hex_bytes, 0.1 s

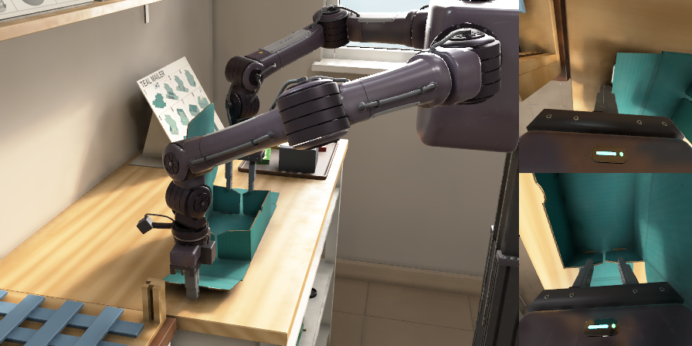R -37 589 1439, -2 100 -4, -98 -1 21, 45. L -119 658 1049, 1 100 5, 21 -5 98, 0. Base. Camera 1534, 1 36 93, 100 -2 0

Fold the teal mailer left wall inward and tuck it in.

8067FE7FE80080080095C7FC8177BF72A7F87F9FFE800800800
